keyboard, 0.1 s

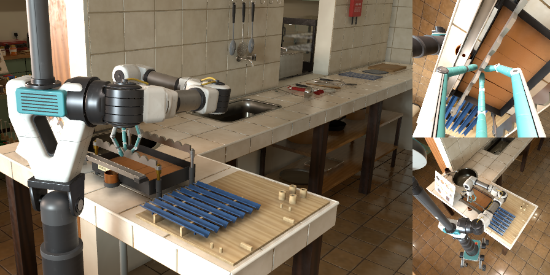R -288 605 1662, -3 100 -4, 67 5 74, 15, tips 0 -17 199, 9 7 198, -10 7 199. Base. Camera 743, 1 31 95, 100 -2 0

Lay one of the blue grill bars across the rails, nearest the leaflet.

> z6 index 1 0 0 middle -1 0 1
